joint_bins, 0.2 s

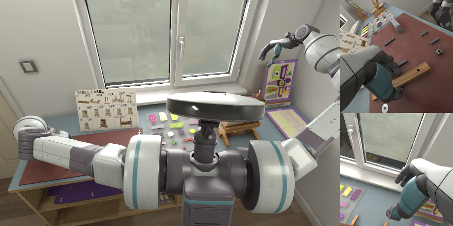R joints 142 58 -109 67 120 -63 3, 848 -463 535, -5 33 -94, 99 16 0, 76, tips 21 10 153, 30 106 155, 6 106 154. L joints 92 74 -105 45 148 -80 -124, 522 795 35, 0 0 -100, -21 98 0, 40, tips 22 -28 153, 34 -88 155, 9 -87 154. Torso joints 478. Base. Camera -313 112 1112, 75 0 -67, 2 -100 2

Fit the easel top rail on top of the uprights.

128 128 128 128 128 128 128 163 128 128 128 128 128 128 128 128 128 125 126 129 125 130 128 126 86 128 128 128 128 128 128 128 128 128 128 128 128 128
